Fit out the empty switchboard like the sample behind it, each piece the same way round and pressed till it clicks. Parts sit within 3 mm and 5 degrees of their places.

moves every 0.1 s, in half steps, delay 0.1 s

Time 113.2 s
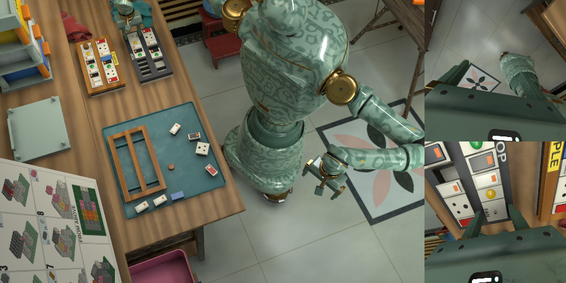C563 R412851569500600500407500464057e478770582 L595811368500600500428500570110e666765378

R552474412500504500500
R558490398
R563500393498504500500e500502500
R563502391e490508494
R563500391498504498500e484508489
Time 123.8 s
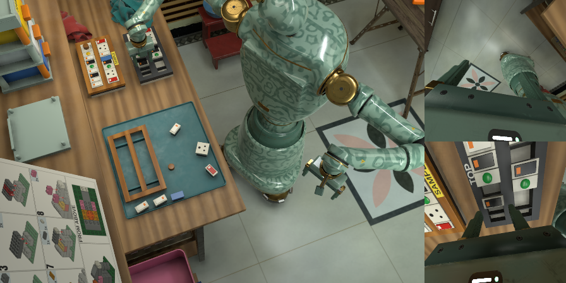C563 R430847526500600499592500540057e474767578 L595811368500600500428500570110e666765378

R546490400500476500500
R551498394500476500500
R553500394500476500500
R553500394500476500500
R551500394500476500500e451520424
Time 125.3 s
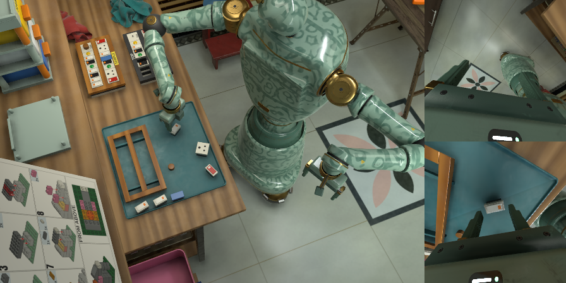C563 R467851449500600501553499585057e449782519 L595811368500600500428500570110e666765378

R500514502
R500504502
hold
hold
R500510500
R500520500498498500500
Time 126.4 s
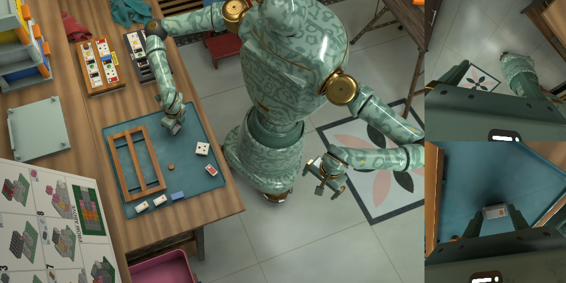C563 R467859449500600500552500585057e450787517 L595811368500600500428500570110e666765378

R500498502500500502480
hold
R500500500
hold
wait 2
R500480500
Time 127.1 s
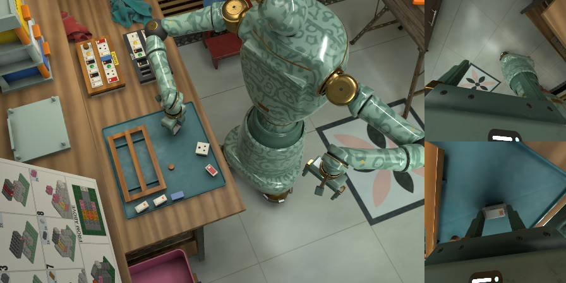C563 R467859449500600500552501585048e450787517 L595811368500600500428500570110e666765378

R500456502
R498434506500496500500
R495422516500490498500
R482434541502468498500
R469456567502446500500
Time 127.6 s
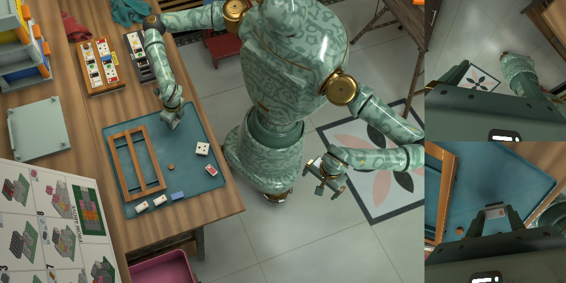C563 R467846450500600499549501587048e449780520 L595811368500600500428500570110e666765378

R462478580502436500500
R460492584502432500500
R460498584502432500500
R460500584502432500500
R460500584502432500500
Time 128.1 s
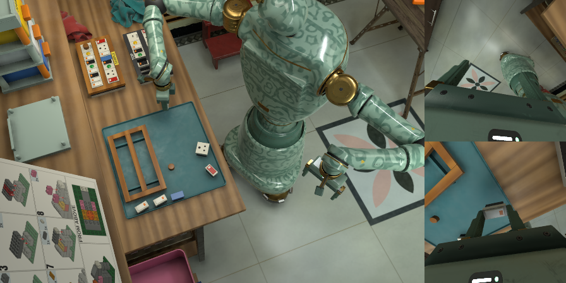C563 R457840471500600499493501600048e452773542 L595811368500600500428500570110e666765378

R460500586502432500500
R460500584502432500500
R462500584502430500500
R460500584502430500500
R460498584502432500500
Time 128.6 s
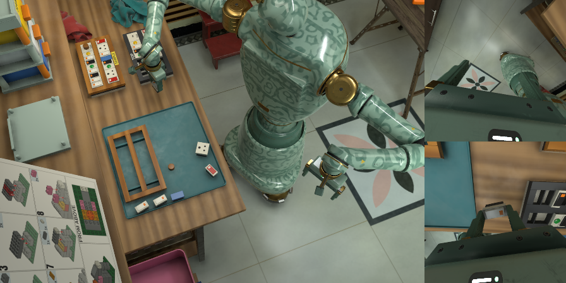C563 R446840493500600500435500576048e461771563 L595811368500600500428500570110e666765378

R460498584502432500500
R460500584502430500500
R460500584502430500500
R462500584502432500500
R462500584500432500500e531500529
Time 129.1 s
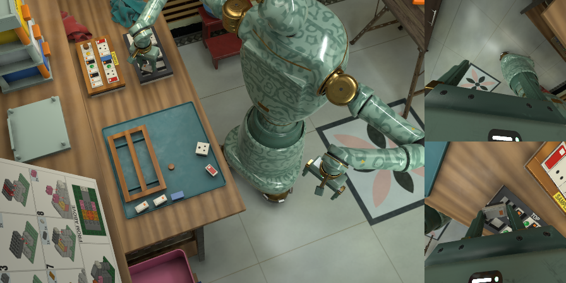C563 R435840516500600500402500522048e472769576 L595811368500600500428500570110e666765378

R462504580500432498500e527500523
R467512569502442500500e517502515
R476522555502454500500
R485524531500474500500
R495522512
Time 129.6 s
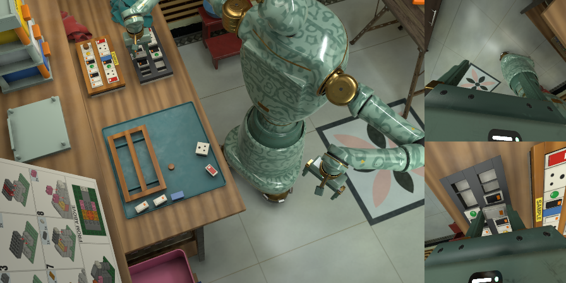C563 R425843535500600500405500467048e478769582 L595811368500600500428500570110e666765378

R500514500
hold
hold
hold
R500508500500498500500
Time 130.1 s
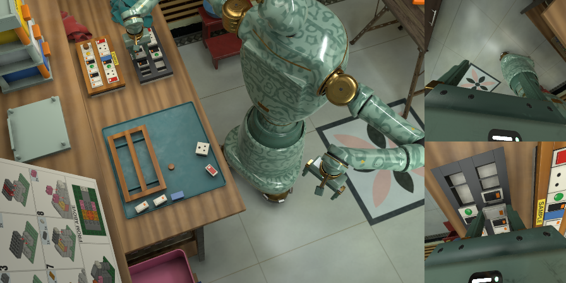C563 R425846537500600500407500464048e478769581 L595811368500600500428500570110e666765378

R500518500
R500524500
R502524500
R502514500
hold
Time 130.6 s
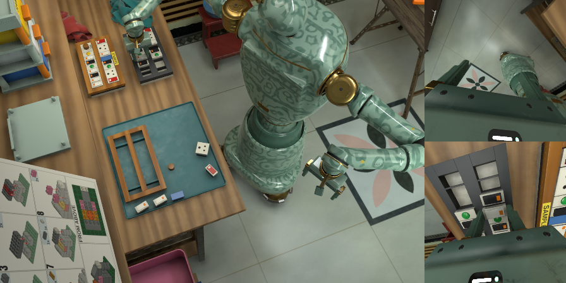C563 R425851537500600500407500463048e476770580 L595811368500600500428500570110e666765378

hold
R500510500
R500522500
R500528500
R502530500
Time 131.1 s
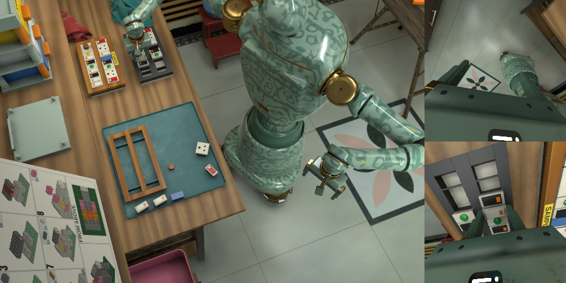C563 R425854537500600500407500463048e476770580 L595811368500600500428500570110e666765378

R502528500
R500528500
R500512500
R502500500
R502496500
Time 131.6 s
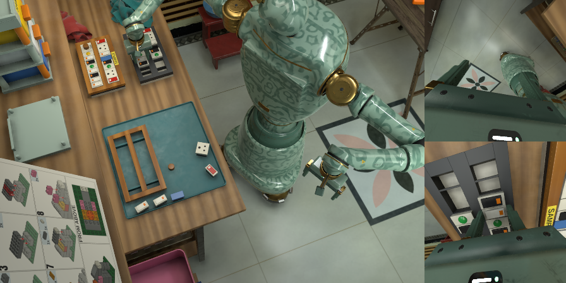C563 R425856537500600500407500464048e475770579 L595811368500600500428500570110e666765378

hold
hold
R500496498
hold
R500496498500500502510
R500496500500500502509
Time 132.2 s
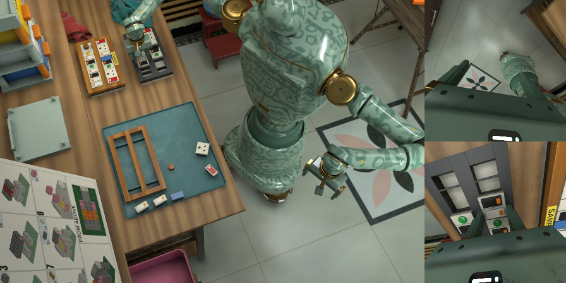C563 R425856537500600500407500463048e475770579 L595811368500600500428500570110e666765378

hold
hold
hold
hold
R502480498
R506460492
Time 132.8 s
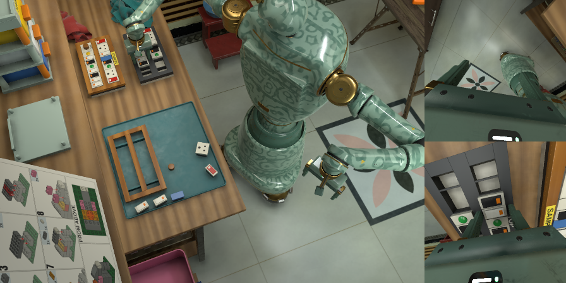C563 R425855537500600500407500463057e475770579 L595811368500600500428500570110e666765378

R521454467500506500500
R539460438500510500500
R552476416500512500500
R560490405500512500500
R564498401500514500500
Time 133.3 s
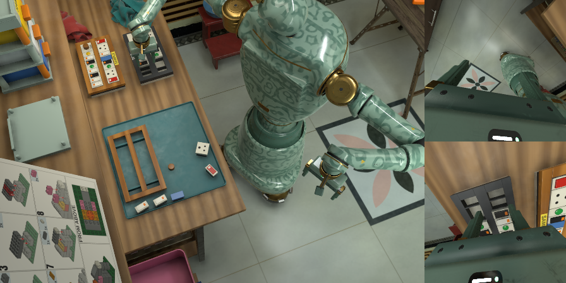C563 R434845522499600500405499470057e475769579 L595811368500600500428500570110e666765378

R566500401498514500500
R564500399498514500500
R564500399498514500500
R564500399500514498500e443502423
R564498399498514500500
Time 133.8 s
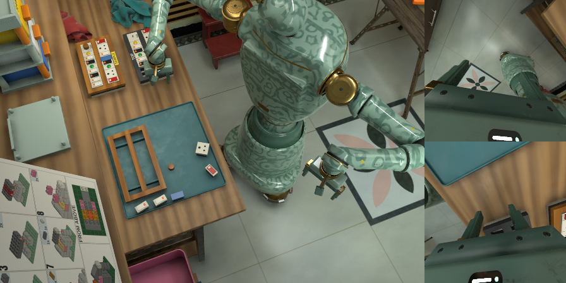C563 R452846495499600500401499483057e464772566 L595811368500600500428500570110e666765378

R562496401498514500500
R566500401498514498500
R564500401500514500500
R564500399498514500500
R564500399498516500500
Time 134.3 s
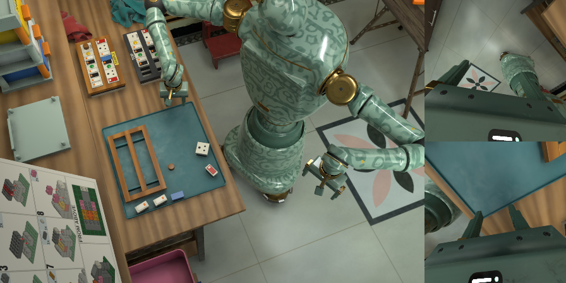C563 R469845468499600501400499496057e451773539 L595811368500600500428500570110e666765378

R564500401498516500500
R564500401498514500500
R564500401498514498500
R564502399498514498500
R562508405498512500500
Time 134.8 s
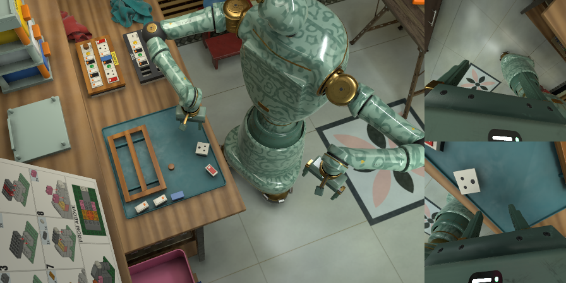C563 R485846444500600500400500508057e450778506 L595811368500600500428500570110e666765378

R549522424498510500500
R532534449498508500500
R515536475
R504528492
R500514502
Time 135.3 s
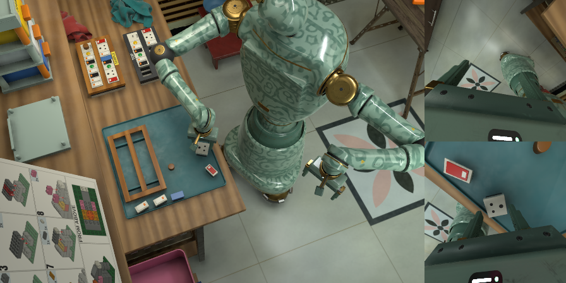C563 R497853426500600500401500517057e458785486 L595811368500600500428500570110e666765378

hold
hold
R498500500
R498502500
R498510500
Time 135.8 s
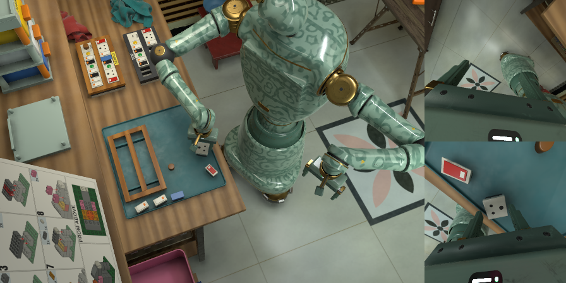C563 R496854426500600500401500517057e458786486 L595811368500600500428500570110e666765378

R498520502500498500500
R498522502
R498520502
R500512500
hold
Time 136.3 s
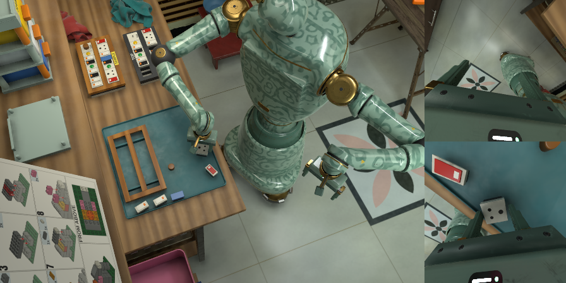C563 R496859426500600500401500516057e459788487 L595811368500600500428500570110e666765378

hold
R500498502500500500480
hold
hold
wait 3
R502478500
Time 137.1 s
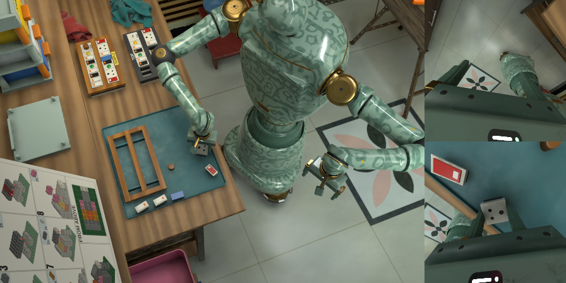C563 R496859426500600500401500516048e459789487 L595811368500600500428500570110e666765378

R500452502
R494430508500498500500
R485422523502496500500
R466436555502492500500
R446460586502488500500
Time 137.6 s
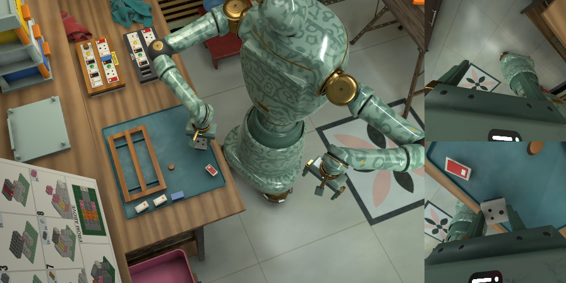C563 R494846428500600500401500514048e456780489 L595811368500600500428500570110e666765378

R437482603500486500500
R435496611502484500500
R435500613502484500500
R439502613502484500500
R441502616502484500500
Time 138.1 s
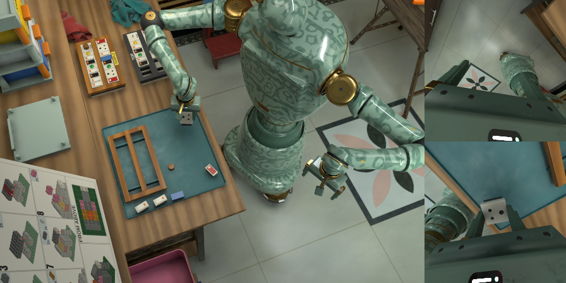C563 R480840451500600500400500503048e448774520 L595811368500600500428500570110e666765378

R443500616502484500500
R445500618502484500500
R447502620502482500500
R449502620502482500500
R453500620502484500500
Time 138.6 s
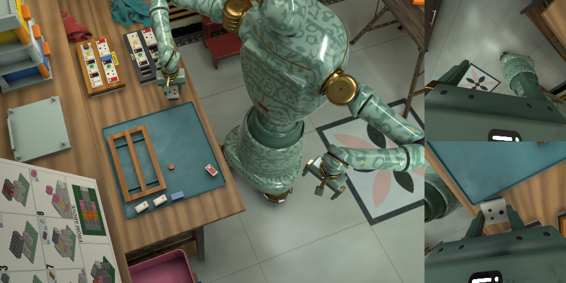C563 R463840485500600499401500486048e457771556 L595811368500600500428500570110e666765378

R455500622502484500500
R455502624502484500500
R457502624502484500500e585500576
R461504620502484500500e578502557
R470514603502486500500e560496541
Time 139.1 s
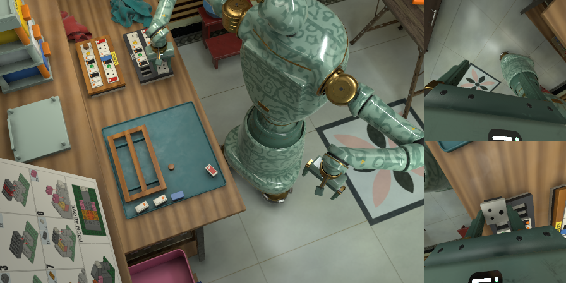C563 R450841517500600499404500471048e479770582 L595811368500600500428500570110e666765378

R476522581504490500500e541498526
R488526548e518498511
R495524518e504504502
R500514502500500500500e496500498
R500506500e500502500
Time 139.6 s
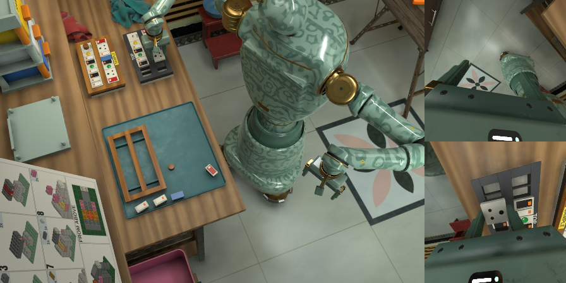C563 R445845534500600500407500464048e488770588 L595811368500600500428500570110e666765378

Re500498500
hold
hold
R500508500500498500500
R500516500500498498500
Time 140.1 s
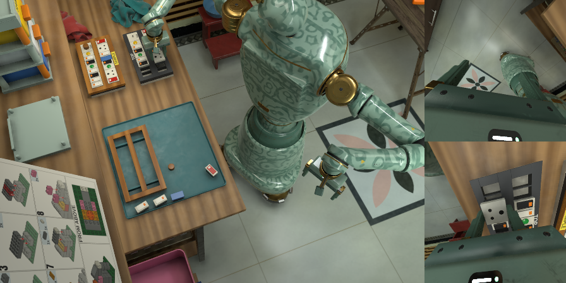C563 R445847534500600500407500464048e488770588 L595811368500600500428500570110e666765378

R500522500500498498500
R502522500
R502514500
hold
hold
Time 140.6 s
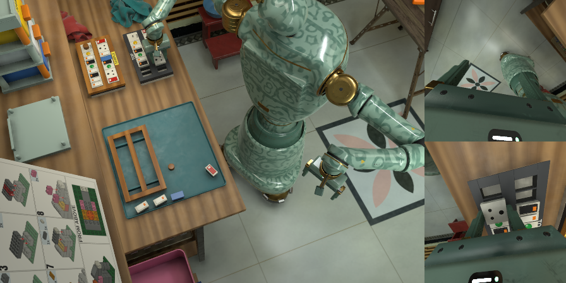C563 R445852534501600500407501463048e486770587 L595811368500600500428500570110e666765378

hold
R500510500
R500522500
R500526500
R502524500
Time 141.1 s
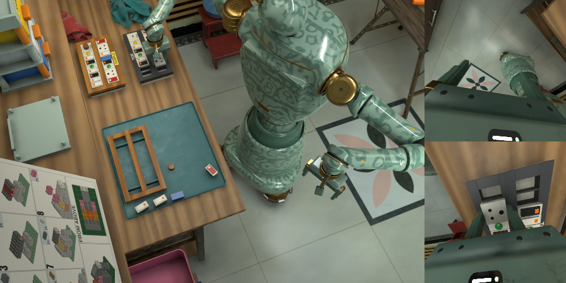C563 R445855534501600500407501463048e485770586 L595811368500600500428500570110e666765378

R502518500
R500520500
R500508500
R500498500
R500494500
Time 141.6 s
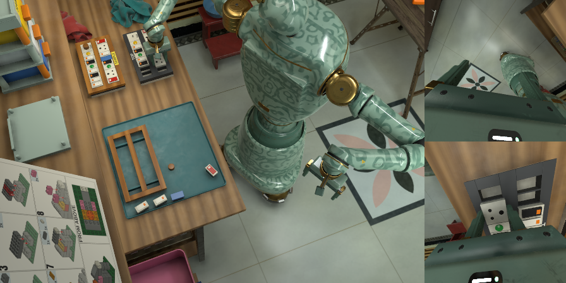C563 R445856534500600500407500463048e485770586 L595811368500600500428500570110e666765378

Re500508500
hold
hold
R502496498500500500510
R502496498500500500509
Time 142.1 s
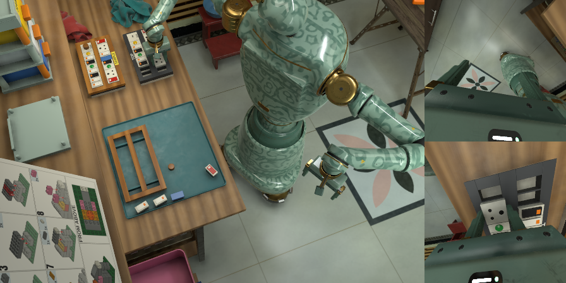C563 R445855534501600500407501463048e485771587 L595811368500600500428500570110e666765378

hold
R500500502
hold
hold
hold
R502478498
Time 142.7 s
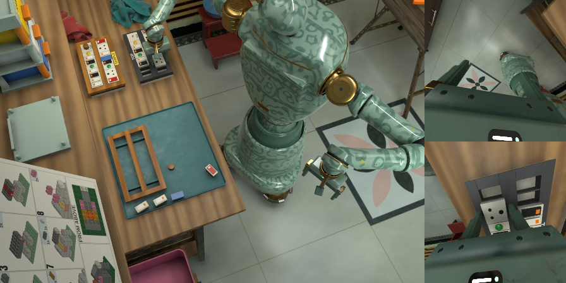C563 R445855534501600500407501463057e485771587 L595811368500600500428500570110e666765378

R504460492500502500500
R512454462500510500500
R521460429500516500500
R530476403500522500500
R535490391500526500500
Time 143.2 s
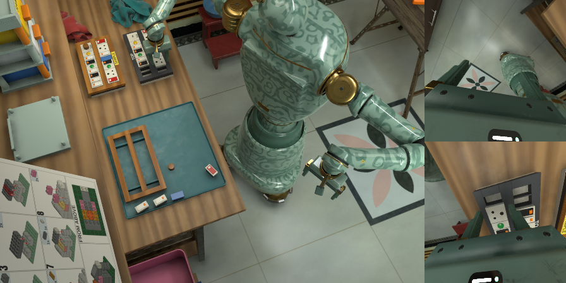C563 R448846526501600500405501469057e483770585 L595811368500600500428500570110e666765378

R539498386498528500500
R541500386498530502500
R543500388498530502500
R543498388498528500500
R543498390498528500500e437500387
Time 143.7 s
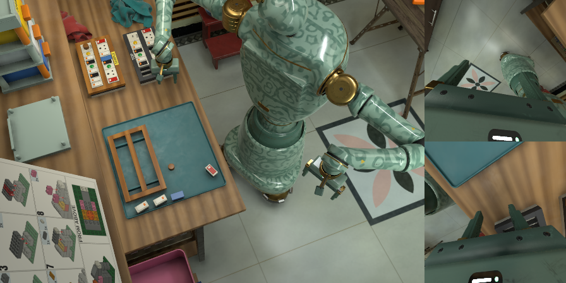C563 R458845496500600500400500495057e463771566 L595811368500600500428500570110e666765378

R545500390498528500500e445498380
R547500390498528500500
R549500390498528500500
R551498390498528500500
R551498392498528500500
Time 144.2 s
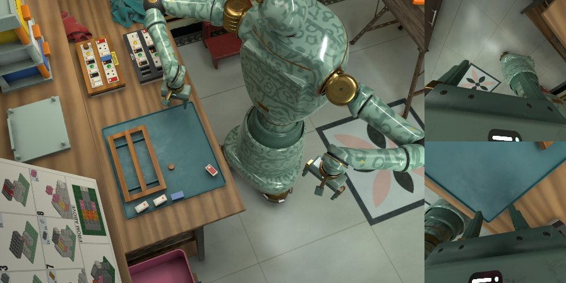C563 R470845469500600500402500518057e449772533 L595811368500600500428500570110e666765378

R553500392498530500500
R553500392498530500500
R555500394498528500500
R555498394498528500500
R557500396498528500500
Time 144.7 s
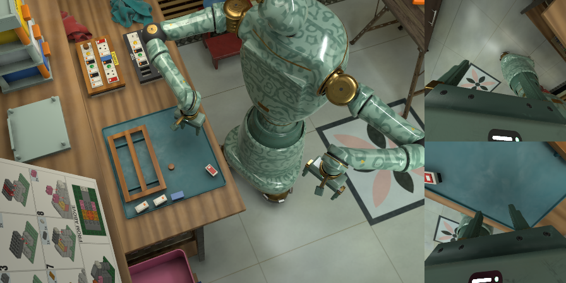C563 R484845440500600500410500544057e452777500 L595811368500600500428500570110e666765378

R559500396498528500500
R559502396498528500500
R556508400498528500500
R543524422498522500500
R528536447498514500500
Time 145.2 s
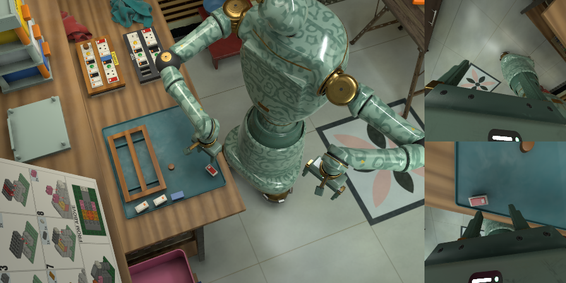C563 R502846409500600501426500567057e466781472 L595811368500600500428500570110e666765378

R513534473498508500500
R502526492
R498514500
R498506502
hold
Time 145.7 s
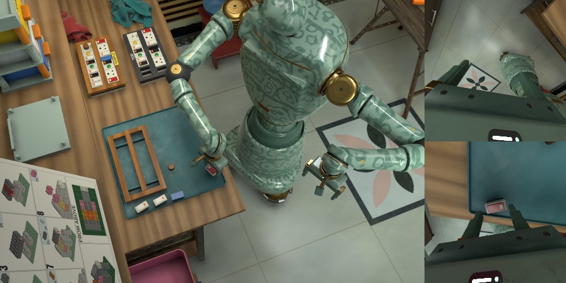C563 R506854402500600500431500572057e473786466 L595811368500600500428500570110e666765378

hold
R496510502
R494520502500498502500
R496524500
R498520500
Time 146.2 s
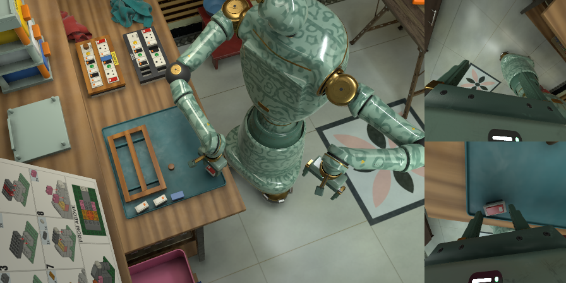C563 R505855402500600500431500572057e473788466 L595811368500600500428500570110e666765378

R500512502
hold
hold
R500498500500500500480
hold
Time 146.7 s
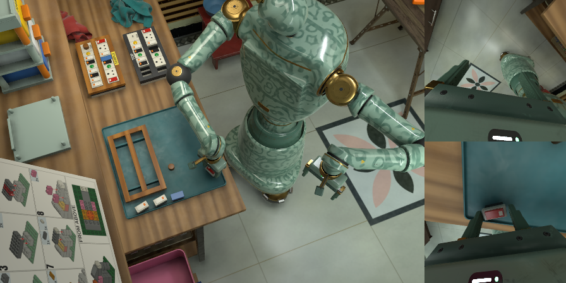C563 R505859402500600500430500572057e474789466 L595811368500600500428500570110e666765378

hold
hold
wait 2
R502478500
R500452502
R496430510500498500500
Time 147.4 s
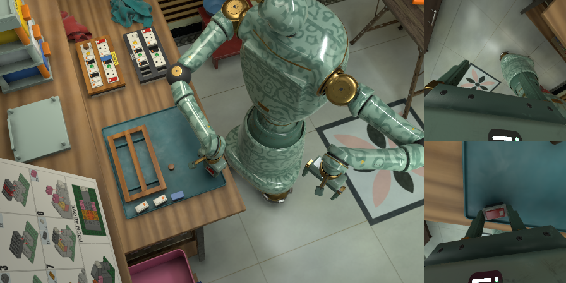C563 R505857402500600500430500572048e474788466 L595811368500600500428500570110e666765378

R487420523500494500500
R466436557500484500500
R446460588502476498500
R437482607502470498500
R437494613502468500500
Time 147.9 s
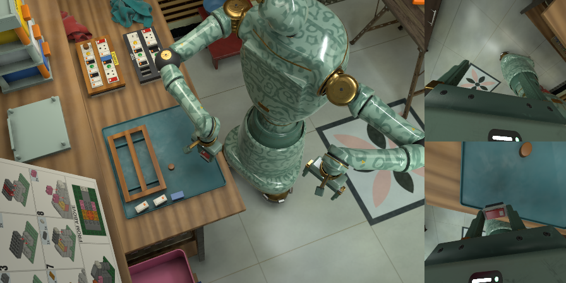C563 R498841413500600499423500564048e462777476 L595811368500600500428500570110e666765378

R437500615502468500500
R439502617504468500500
R441500618504468500500
R443500618502468500500
R443502620502468500500
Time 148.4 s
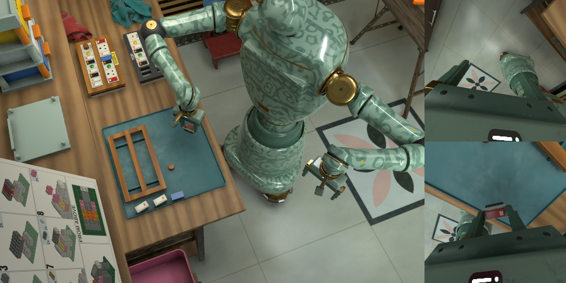C563 R481840443500600499408500538048e449773507 L595811368500600500428500570110e666765378

R445502622502466500500
R447500622504466500500
R449500622504468500500
R451502622502468498500
R453502624502468498500
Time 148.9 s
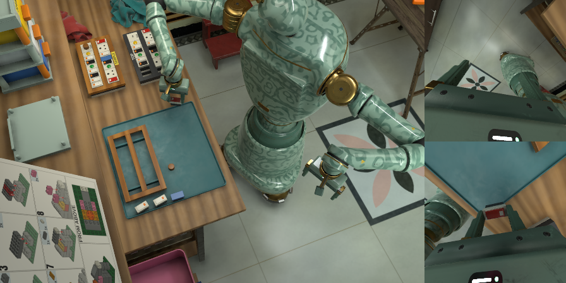C563 R467840475500600500400500509048e452769544 L595811368500600500428500570110e666765378

R455502626502468500500
R457500624502468500500
R459502624502466500500
R461506622504468500500
R467514607504474500500e571508561
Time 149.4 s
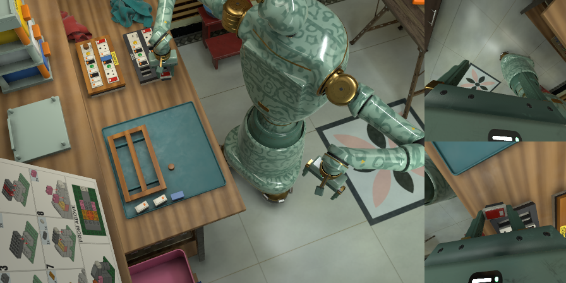C563 R454840507500600499402500479048e472771577 L595811368500600500428500570110e666765378

R474522583502480500500
R486526547502488500500
R495526520
R498516504
hold
